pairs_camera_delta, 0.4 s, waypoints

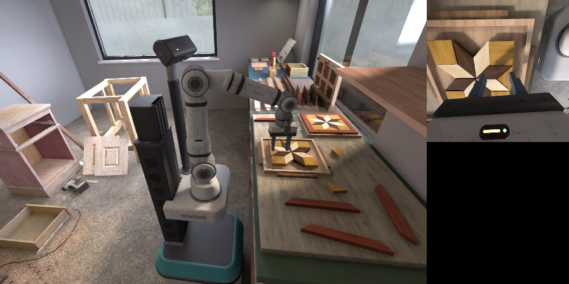R 306 26 941, 6 84 54, -100 2 8, 52. Base. Camera 630, -5 -84 -54

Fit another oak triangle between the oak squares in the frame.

position x=+78 y=+46 z=-109 rotation rx=-1.6 ry=-22.9 rz=-15.1
